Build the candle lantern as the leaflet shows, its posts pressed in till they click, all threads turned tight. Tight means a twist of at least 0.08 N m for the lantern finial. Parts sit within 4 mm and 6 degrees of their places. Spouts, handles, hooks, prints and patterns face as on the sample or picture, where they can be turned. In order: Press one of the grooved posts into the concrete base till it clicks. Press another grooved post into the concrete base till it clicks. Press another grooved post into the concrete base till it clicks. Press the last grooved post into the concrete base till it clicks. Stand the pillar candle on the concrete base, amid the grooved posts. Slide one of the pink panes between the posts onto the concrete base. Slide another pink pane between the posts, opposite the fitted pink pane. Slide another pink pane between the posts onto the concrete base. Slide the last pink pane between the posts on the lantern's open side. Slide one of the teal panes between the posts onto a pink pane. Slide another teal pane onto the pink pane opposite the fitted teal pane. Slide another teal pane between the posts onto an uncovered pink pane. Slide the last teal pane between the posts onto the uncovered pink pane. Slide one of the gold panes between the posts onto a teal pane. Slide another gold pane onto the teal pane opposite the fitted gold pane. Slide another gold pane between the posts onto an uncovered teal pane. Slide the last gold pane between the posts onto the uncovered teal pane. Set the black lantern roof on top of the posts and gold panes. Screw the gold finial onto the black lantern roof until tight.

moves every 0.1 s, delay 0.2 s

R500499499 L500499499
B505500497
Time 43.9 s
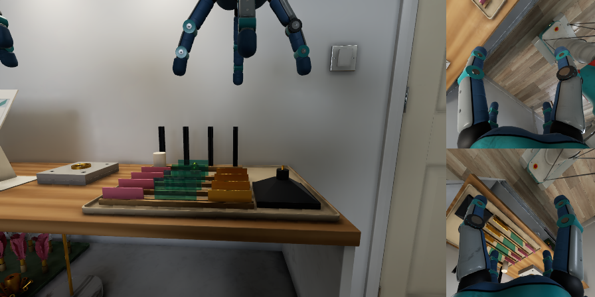C509 R507485308500600500400500503126t500427623i572500623m500572623r428500623e576443287 L431481298499600499600501497126t500573623i573500623m500427623r427500623e373440257 E501509

B517500489
B532499478
B544499469
R501500503 L501500503 B550499465
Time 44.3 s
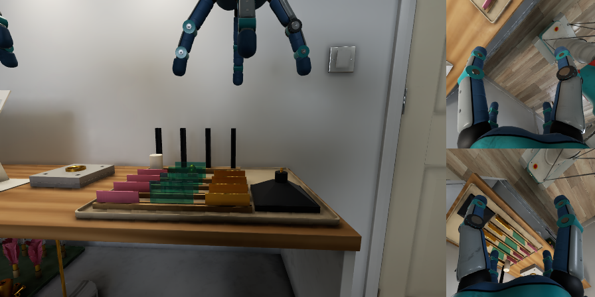C509 R507485308500600500400500503126t500427623i572500623m500572623r428500623e575444287 L431480298499600500600501497126t500573623i573500623m500427623r427500623e373440255 E501509

B551498466
B546497474
B534496485
B518495498
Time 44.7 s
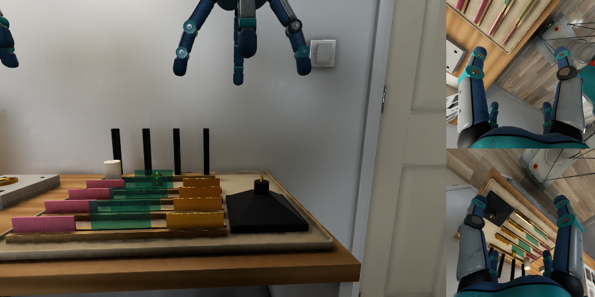C509 R507485308500600499400500503126t500427623i572500623m500572623r428500623e575444285 L431481299499600499600501497126t500573623i573500623m500427623r427500623e373440252 E501509

L499496493 B507494504
B505494488
B507494466
R503501504 L503501505 B509494451
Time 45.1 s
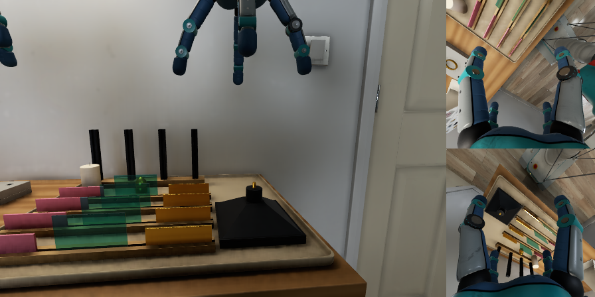C509 R507485308500600500400500503126t500427623i572500623m500572623r428500623e576444287 L431480298499600500600501497126t500573623i573500623m500427623r427500623e373440256 E501509

B510493446
L500498499 B509491455
B507489470
B505487485
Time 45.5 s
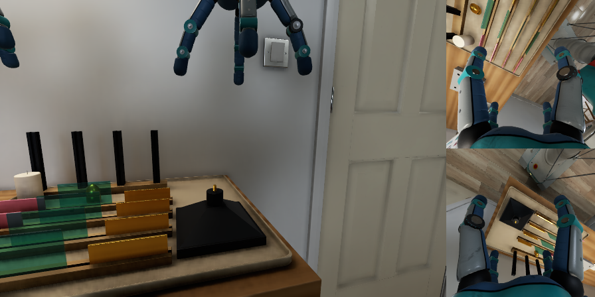C509 R508485308500600500400500503126t500427623i572500623m500572623r428500623e574444288 L431481299499600499600501497126t500573623i573500623m500427623r427500623e373440254 E501509

R499498498 L499498497
hold
hold
R500499499
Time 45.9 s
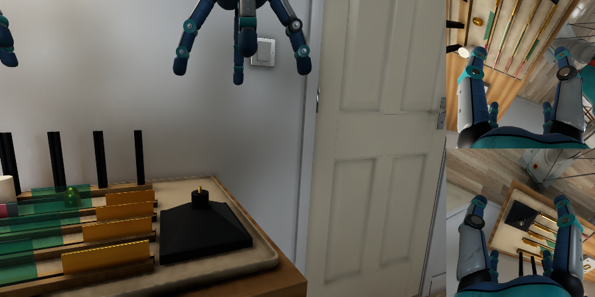C509 R507485308500600499400500503126t500427623i572500623m500572623r428500623e576443287 L431480298499600499600501497126t500573623i573500623m500427623r427500623e374440257 E501509

hold
hold
hold
hold
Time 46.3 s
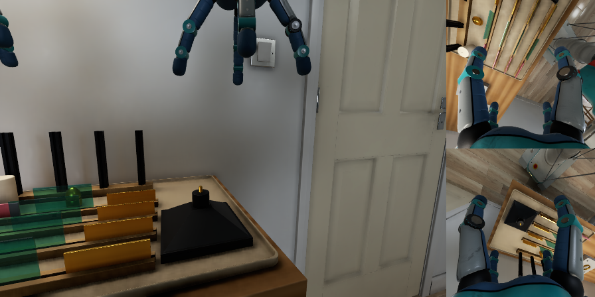C509 R507485308500600499400500503126t500427623i572500623m500572623r428500623e576443287 L431480298499600499600501497126t500573623i573500623m500427623r427500623e374440257 E501509

hold
B500500500
E509501
E533502
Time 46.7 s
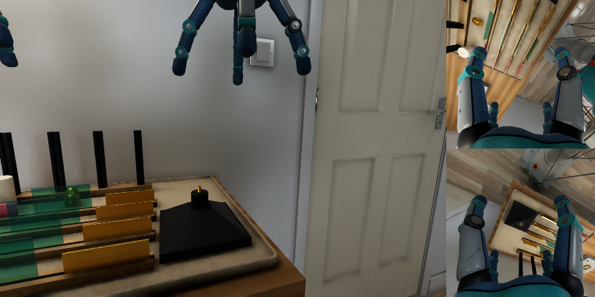C509 R507485308500600499400500503126t500427623i572500623m500572623r428500623e576443287 L431480298499600499600501497126t500573623i573500623m500427623r427500623e374440257 E501509

E567504
R499500501 L499500501 E599506
E621508
R499498498 E628509
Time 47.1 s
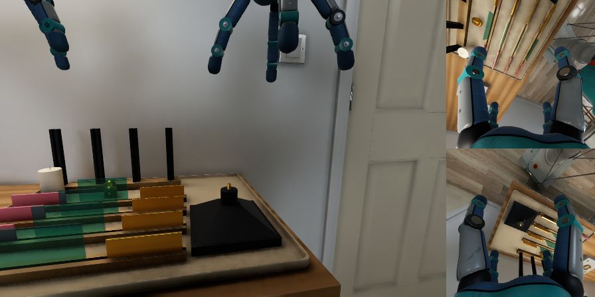C510 R522485306500600499402500520126t500427623i572500623m500572623r428500623e585443273 L445480310499600499598501480126t500573623i573500623m500427623r427500623e381440278 E511510

E621508
E597506
E563504
hold
